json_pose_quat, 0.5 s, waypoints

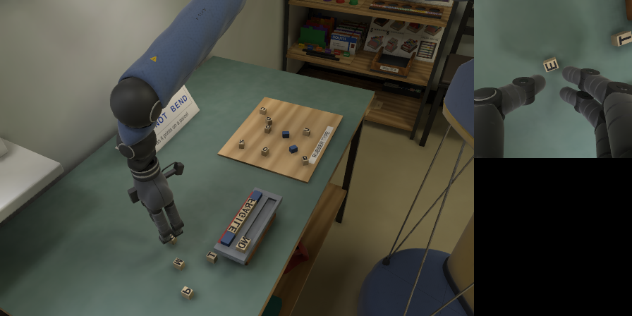R 909 -9 70, -3 3 -100, -49 87 4, 19, tips 0 -21 176, 15 21 178, -15 20 178. Camera 783 595 797, -7 -75 -66, -99 14 -4
{"arm": {"position": [0.909, -0.009, 0.070], "rotation": [0.012, 0.254, -0.967, -0.016], "gripper": 0.019, "thumb": [0.000, -0.021, 0.176], "index": [0.015, 0.021, 0.178], "middle": [-0.015, 0.020, 0.178]}}

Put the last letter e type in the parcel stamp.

{"arm": {"position": [0.911, -0.010, 0.059], "rotation": [0.007, 0.255, -0.967, -0.015]}}
